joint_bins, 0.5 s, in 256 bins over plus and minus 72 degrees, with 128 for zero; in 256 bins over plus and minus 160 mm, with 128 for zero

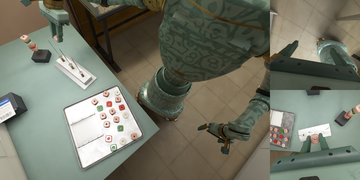R joints -2 64 46 115 116 -126 -126, 412 -540 981, 43 -3 -90, -8 -100 0, 28. L joints -8 34 -4 124 71 -120 62, 305 323 674, 0 0 -100, 0 -100 0, 110. Torso joints 247. Base. Camera 606 -28 1413, -37 -19 -91, -54 84 5

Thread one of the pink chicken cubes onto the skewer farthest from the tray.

135 130 123 116 123 131 117 45 128 128 128 128 128 128 128 255 128 128 128 128
